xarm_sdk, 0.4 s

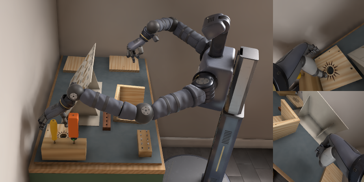R 491 -7 208, 0 0 -100, 82 57 0, 0, tips 21 44 81, 18 45 124, 6 44 74, -10 40 66, -22 39 60. L 693 553 101, -1 -1 -100, -94 -34 1, 88, tips 15 5 124, 21 -98 125, 4 -98 125, -12 -98 122, -28 -99 105. Base. Camera 60 1581 1093, 20 -81 -55, -95 -29 8
right.set_servo_cartesian([490.7, -7.5, 208.3, -179.9, 0.0, 124.9])
right.set_gripper_position(0)
right.move_thumb(20.8, 43.7, 80.5)
right.move_index(17.7, 45.2, 123.6)
right.move_middle(5.9, 43.7, 74.4)
right.move_ring(-10.1, 39.7, 66.3)
right.move_little(-21.9, 39.2, 59.8)
left.set_servo_cartesian([692.9, 552.8, 100.6, 179.2, 0.0, -70.0])
left.set_gripper_position(776)
left.move_thumb(15.0, 4.5, 124.3)
left.move_index(20.7, -98.0, 125.3)
left.move_middle(4.2, -98.4, 125.2)
left.move_ring(-12.2, -98.4, 121.8)
left.move_little(-27.9, -98.7, 105.3)
base.move(0.0, 0.0, 0.0)

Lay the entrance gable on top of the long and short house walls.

right.set_servo_cartesian([490.8, -7.4, 208.1, -179.9, 0.0, 124.9])
right.set_gripper_position(3)
right.move_thumb(20.9, 44.3, 80.6)
right.move_index(17.4, 46.5, 124.1)
right.move_middle(5.9, 43.7, 74.3)
right.move_ring(-10.1, 39.7, 66.2)
right.move_little(-22.3, 38.4, 60.5)
left.set_servo_cartesian([707.9, 558.3, 63.4, 179.6, 0.1, -69.9])
left.move_thumb(14.7, 4.4, 124.2)
left.move_index(20.7, -97.4, 125.6)
left.move_middle(4.2, -98.9, 125.2)
left.move_ring(-12.3, -98.3, 121.8)
left.move_little(-27.8, -98.8, 105.7)
